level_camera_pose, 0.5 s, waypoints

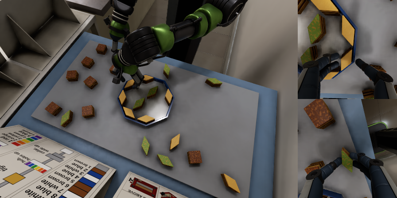R -115 541 513, 0 100 0, 61 0 79, 19, tips 0 -21 145, 12 14 147, -12 19 146. L -79 532 339, 0 100 0, -91 0 42, 39, tips 0 28 145, 12 -28 146, -12 -28 146. Base. Camera 587, 0 90 44, 100 0 0
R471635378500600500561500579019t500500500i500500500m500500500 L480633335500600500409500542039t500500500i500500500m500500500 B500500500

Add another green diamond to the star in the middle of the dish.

R473625369500600500556500583005t500502499i500498499m500497499 L485625318500600500401500516039
